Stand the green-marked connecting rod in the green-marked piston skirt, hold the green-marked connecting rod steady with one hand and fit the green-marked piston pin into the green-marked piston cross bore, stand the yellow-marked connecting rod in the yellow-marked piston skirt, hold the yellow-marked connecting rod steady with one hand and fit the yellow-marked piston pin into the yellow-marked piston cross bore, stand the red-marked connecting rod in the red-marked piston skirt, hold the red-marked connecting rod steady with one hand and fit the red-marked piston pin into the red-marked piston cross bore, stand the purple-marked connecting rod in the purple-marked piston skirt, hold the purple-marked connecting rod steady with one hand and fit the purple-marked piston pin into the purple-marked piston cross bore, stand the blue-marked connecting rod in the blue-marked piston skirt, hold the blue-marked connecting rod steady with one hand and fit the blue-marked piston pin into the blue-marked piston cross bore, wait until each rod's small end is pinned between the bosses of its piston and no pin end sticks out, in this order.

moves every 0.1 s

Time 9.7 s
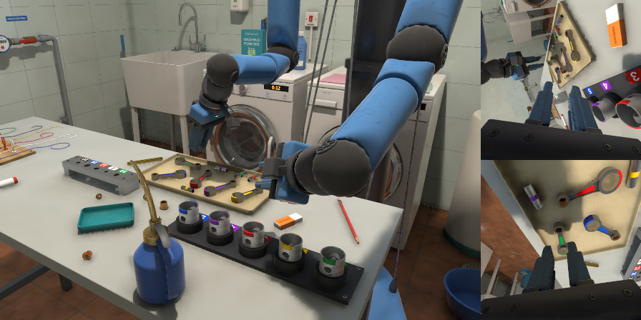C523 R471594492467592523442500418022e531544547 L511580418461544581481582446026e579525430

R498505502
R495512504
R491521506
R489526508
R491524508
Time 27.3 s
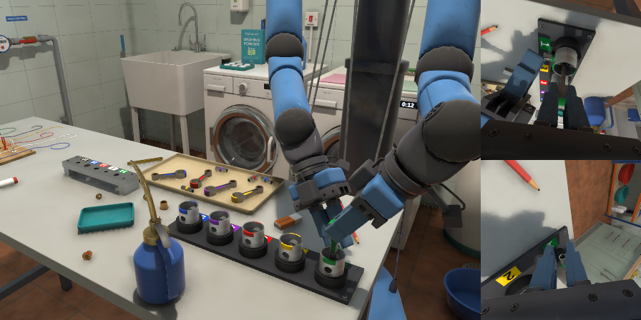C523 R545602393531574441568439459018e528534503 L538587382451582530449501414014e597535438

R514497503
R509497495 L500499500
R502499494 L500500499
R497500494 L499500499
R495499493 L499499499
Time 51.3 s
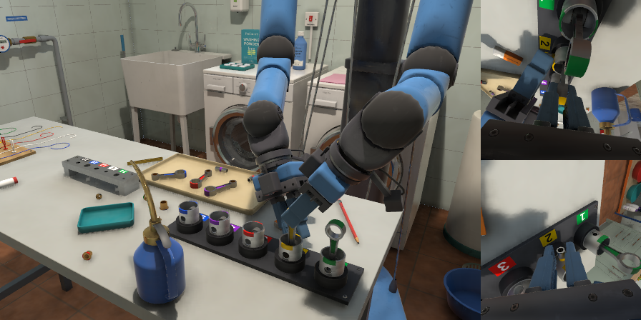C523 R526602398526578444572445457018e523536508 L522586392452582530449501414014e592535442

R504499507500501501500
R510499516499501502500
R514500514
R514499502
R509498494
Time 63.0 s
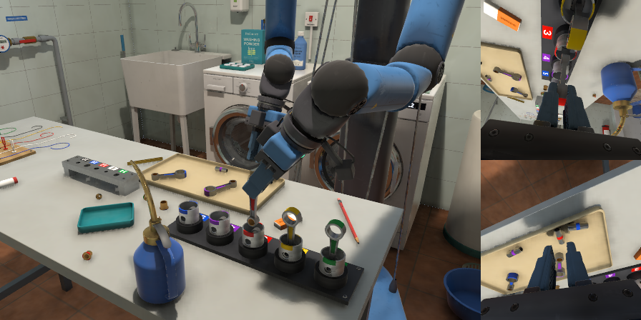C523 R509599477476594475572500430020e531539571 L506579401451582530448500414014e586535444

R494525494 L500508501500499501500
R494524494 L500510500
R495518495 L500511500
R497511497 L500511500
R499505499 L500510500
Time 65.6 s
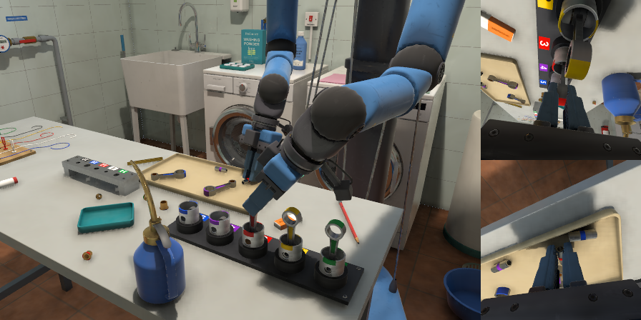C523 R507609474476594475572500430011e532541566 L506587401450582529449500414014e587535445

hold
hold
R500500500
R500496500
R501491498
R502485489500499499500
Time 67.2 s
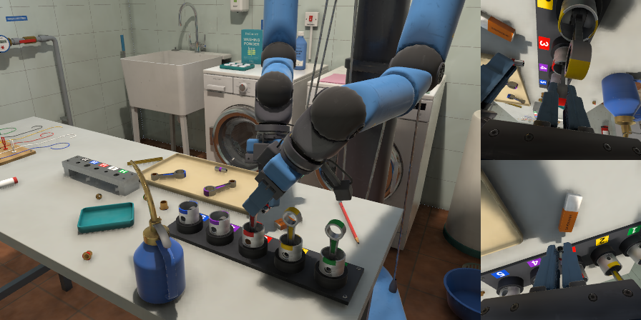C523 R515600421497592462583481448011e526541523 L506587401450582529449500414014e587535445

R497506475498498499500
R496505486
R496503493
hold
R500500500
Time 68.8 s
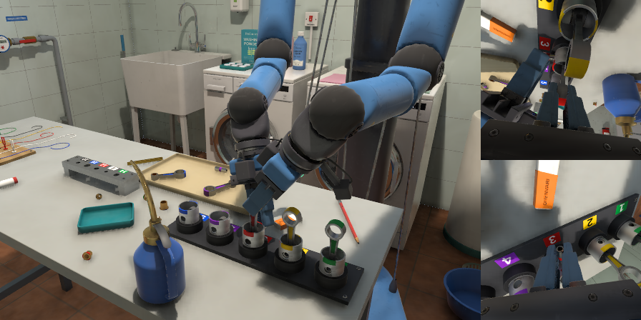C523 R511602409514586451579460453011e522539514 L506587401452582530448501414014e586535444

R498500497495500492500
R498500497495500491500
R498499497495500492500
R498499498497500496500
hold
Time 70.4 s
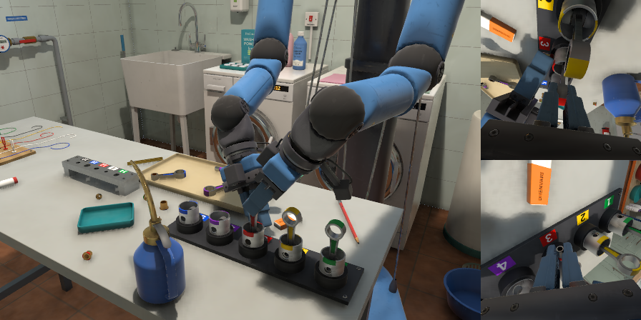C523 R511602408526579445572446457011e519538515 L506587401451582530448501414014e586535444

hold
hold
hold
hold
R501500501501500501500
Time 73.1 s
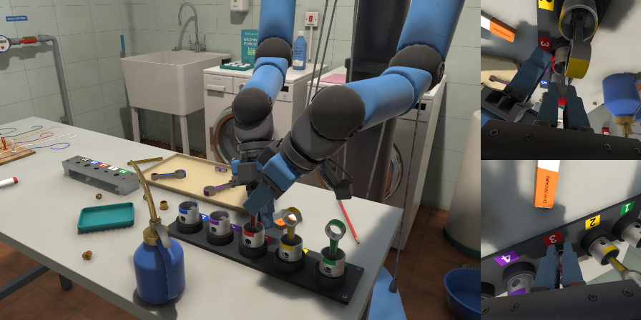C523 R511603408511588454580464451011e522538512 L506587401451582530448501414014e586535445

R499499498490500485500
R499499498490500486500
R499499499494500491500
hold
R500499500
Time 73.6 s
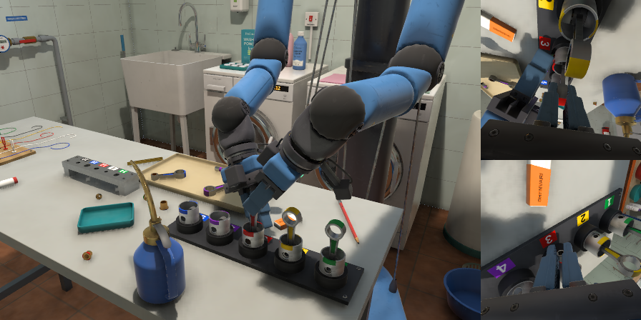C523 R511603408526579445572446456011e519538515 L506587401451582530448501414014e586535445

hold
hold
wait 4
R500499501500500500515
R500499501500500500507
hold
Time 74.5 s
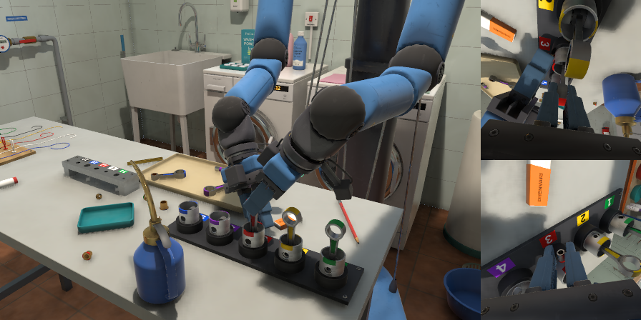C523 R511602407526579445572446456024e519538514 L506587401451582530448501414014e586535445

hold
R504500505
R509500514499501501500
R512499513
R512497503500500500500
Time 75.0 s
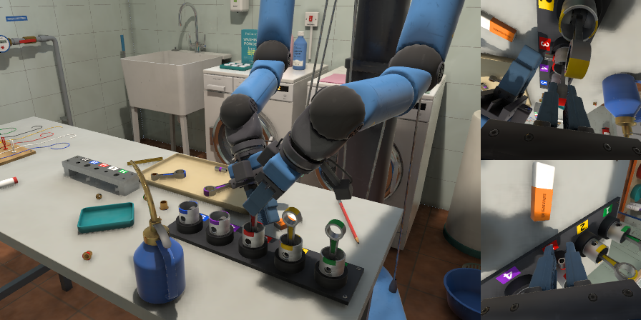C523 R515602412525579444572446456018e522540520 L506587401451582530448501414014e586535445

R509496495
R503498494 L500500499
R498499494 L499500499
R496499494 L499499499501500499500
R496499494
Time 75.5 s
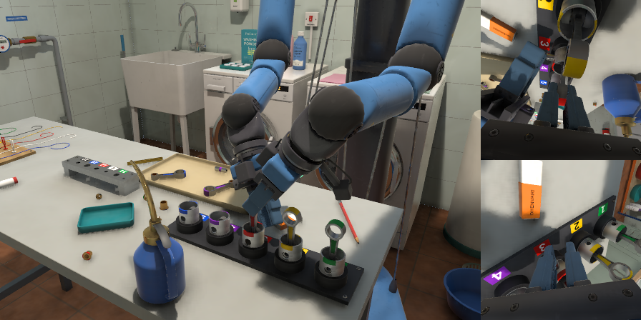C523 R515601408525579444572446456018e521539517 L506587401452582531448502414014e586534444

R495498493
R495498493
R496499493
R497499494
hold
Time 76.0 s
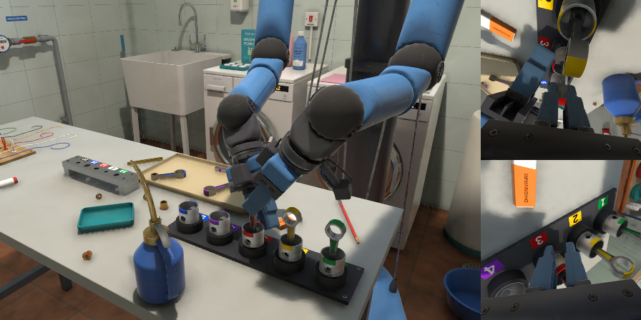C523 R513601405525579445572446456018e520538513 L506587401452582531448502414014e585534444

hold
R502498503 L500500500500500501500
R505498508 L501500500499500501514
R504499508 L501499501499500501512
L500499501
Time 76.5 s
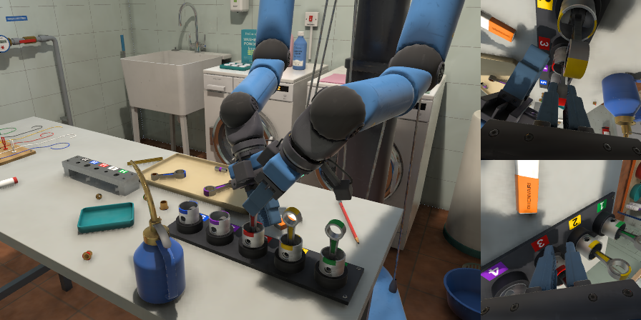C523 R514600407525579444572446456018e521539516 L506587401451582530448500414019e586535444

R501500501
hold
hold
R500500501500500500504 L500499500
R501499503 L501494500
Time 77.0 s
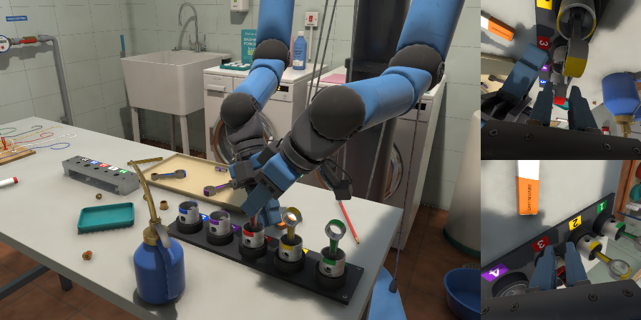C523 R515600408525579444572446456018e521539516 L506586401451582530448500414026e586535444

R501498507 L502489500
R500496513502501502500 L503481500501500500500
R497494519504502503500 L503474501503499500500
R494493527505502505500 L503472506507498500500
R492492533506503507500 L502474512513496501500
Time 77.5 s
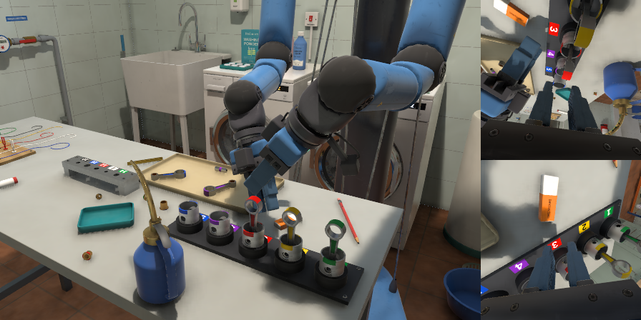C523 R513598418518584449574454451022e523541524 L507574403450579535451507413026e587535444

R489492538507505508500 L500480519519494501500
R486493541508507509500 L499485524524493501500
R484495542508508510500 L499489526528492501500
R483496542508508511500 L498492526529492500500
R483497542508509512500 L498494526529492499500
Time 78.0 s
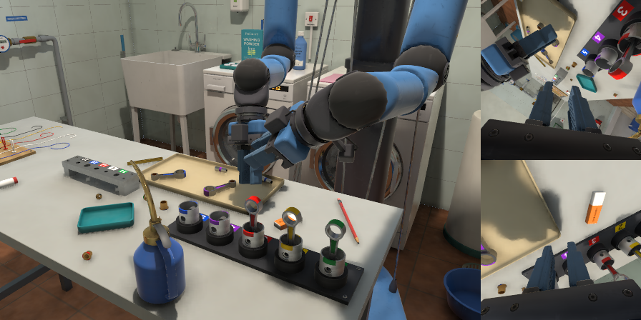C523 R505594441496592460572475436022e528544540 L506567416442555560463548420026e588535444

R483498542507510512500 L498495526529492499500
R483500542506510511500 L498498526529493499500
R484502540505510511500 L499500525529493498500
R487502534504509510500 L499500522526494498500
R490501527503507508500 L499501518522496498500
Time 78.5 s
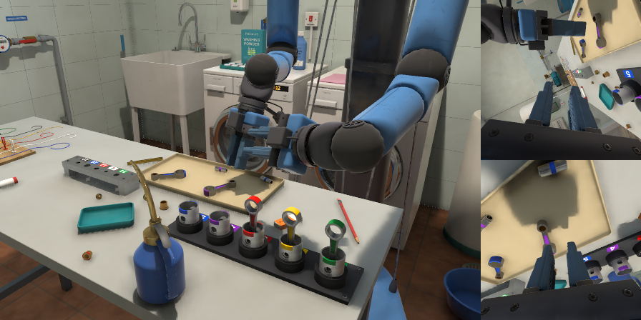C523 R496594462472592472562495422022e532543555 L505567429434521572474584452026e591537448

R492501519503505505500 L499502512516497498500
R495502512502504503500 L499501508510498499500
R498501505501502502500 L500500504505499500500
hold
hold
L500500500
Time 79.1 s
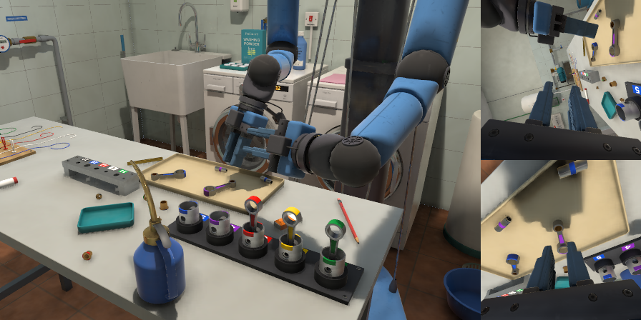C523 R495595466466591475559500419022e532542559 L505567432433512573476590463026e592538450

hold
hold
hold
R500501500
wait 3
R498505499
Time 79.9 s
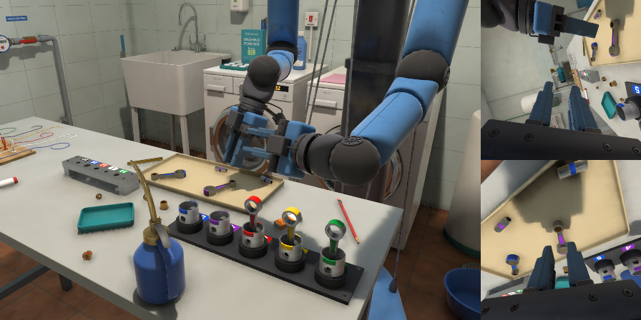C523 R494595466466591475559500419022e532542559 L505567432433512573476590463026e592538450

R496511497
R493519494
R490524493
R491522494
R494517496
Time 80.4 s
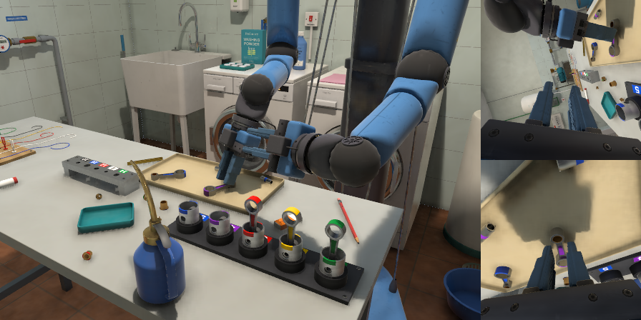C523 R490606463466591475559500419022e532543554 L505567432433512573476590463026e592538450

R496510498499501500500
R498505499499501500478
R499502500500500500500
R500500500
hold
hold
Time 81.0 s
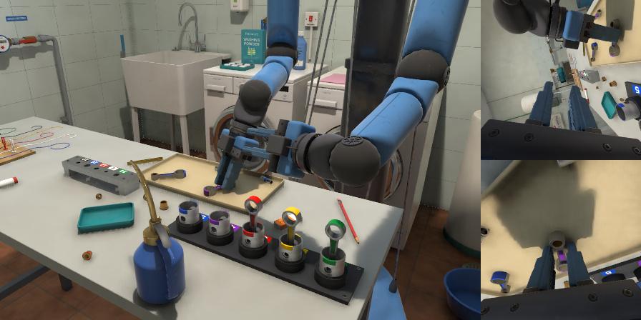C523 R489609463466591475558500419022e532543553 L505567432433512573476590463026e592538450

hold
hold
hold
hold
hold
R500499500
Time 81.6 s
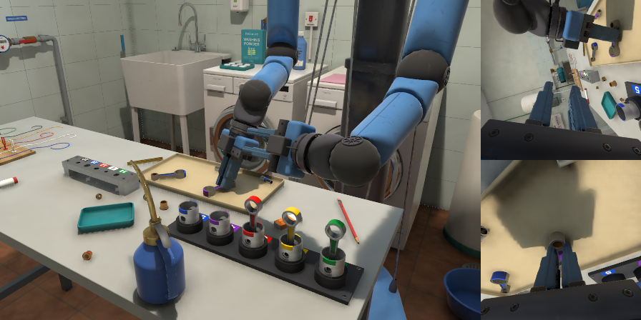C523 R489609463466591475558500419010e532543553 L505567432433512573476590463026e592538450

R500495500 L499500501
R500489500500498500500 L498500503
R501482498499493501500 L497500504
R502475495498487502500 L497501504
R504471492496480503500 L497501504
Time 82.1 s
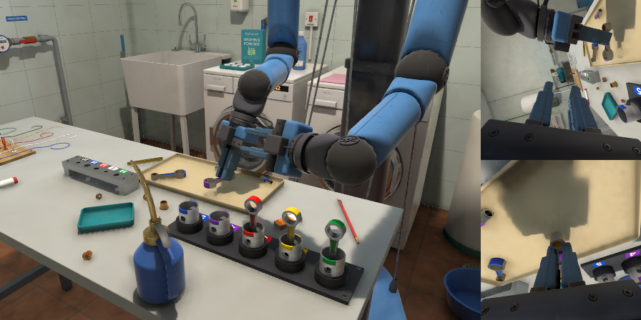C523 R490601462468590470567499426010e532543555 L504567433433512573476590463026e592538450

R505470490495474505500 L496500505
R505470489494470507500 L496500505
R505470488493469509500 L497500504
R505470488492470512500 L497500503
R505470488491472515500 L496501504
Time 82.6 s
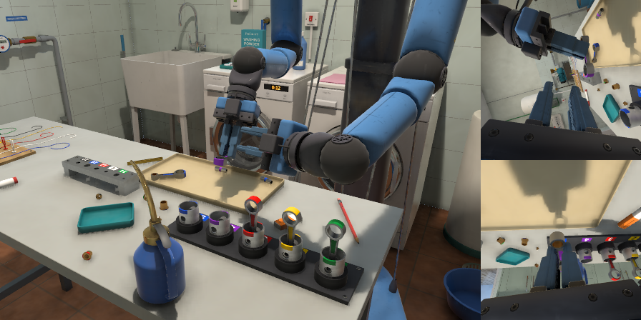C523 R493584455479581445596506472010e536542561 L502568436433512573476590463026e591538451

R504471489491475515500 L497501504
R503474491491478514500 L498500503
R503481493493484511500
R503489496496490507500
R501494498498495504500
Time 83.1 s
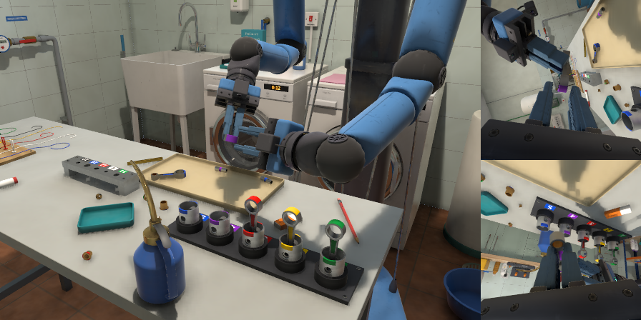C523 R495572451485568428596527504010e539541564 L501568437433512573476590463026e591538452

R500498499
hold
hold
L497500503
L494501506501500500500
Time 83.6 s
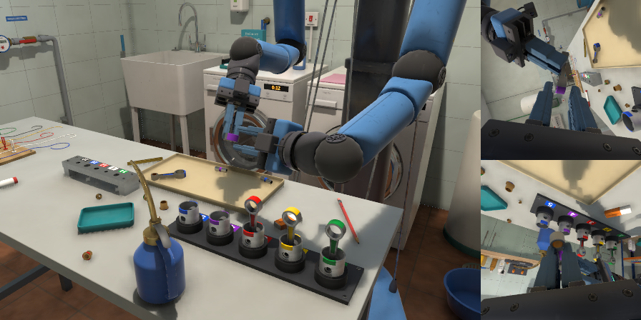C523 R495572451485567428596528506010e539541564 L500568438433512573476590463026e591538452

L491502510
L489502512
L490501511
L493501507500499501474
hold
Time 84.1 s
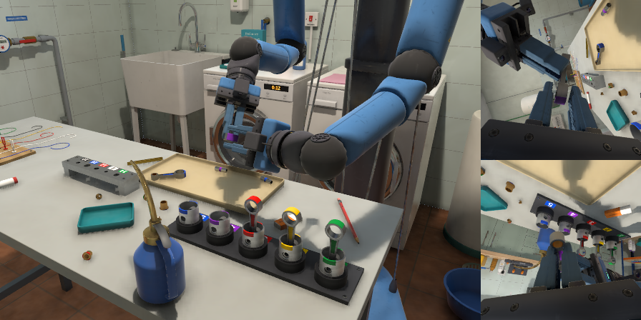C523 R494572451485567428596528505010e539541564 L495569443432511573476590464026e589538453

L500500501500500500500
hold
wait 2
R500499500500500500515
R500499500500500500513
hold
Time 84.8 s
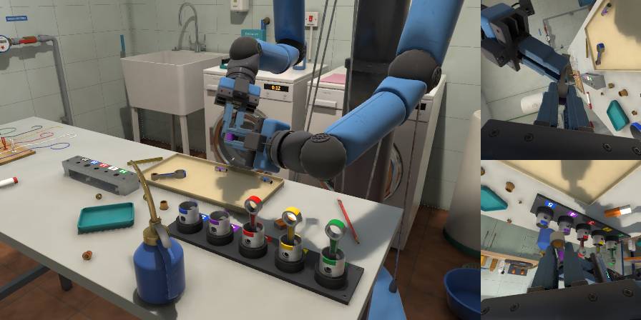C523 R494572451485568428596528505021e539541564 L495569443432511573476590464014e590538453

hold
R500500501500500500491
R501497504
R501494508501499500500
R500492515504497502500 L500499500
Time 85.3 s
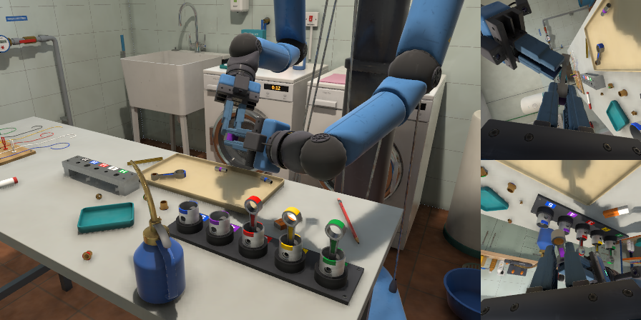C523 R495570453485568429596528507016e540540565 L495569443433511573476590464014e590538453

R498491521507494503500 L500499498498501500500
R494495526512490504500 L499498493493502501500
R490498528516486505500 L498497490487503501500
R487505530519482505500 L498497485481504501500
R486511530520479503500 L497497480476506502500
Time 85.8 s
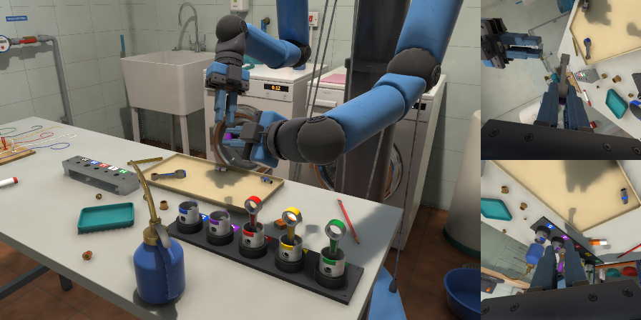C523 R490570468495585447587529539016e542541561 L494568437436528572472579445014e588537451

R486518531519477501500 L495497477473507502500
R486524531517475499500 L495499476471508502500
R486531532515474496500 L496501475471508502500
R487536532512474493500 L496502474471508501500
R489535528509477492500 L496504474471508500500
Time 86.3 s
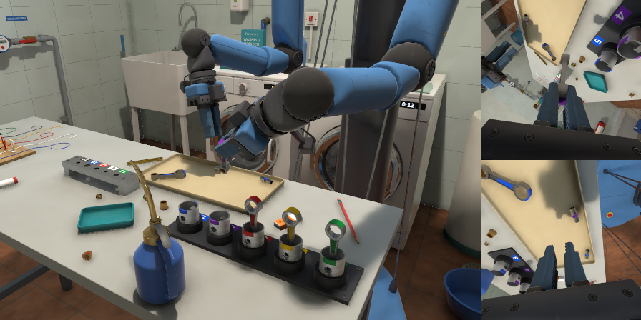C523 R483586485520595474559509580016e535543548 L492568423445562556459538417014e582534446

R490531523507480493500 L495506474471508500500
R493524517505485495500 L496509475474507500500
R495516511503491496500 L497511478478506500500
R498507506501496498500 L498513484483505500500
L499513490489503499500
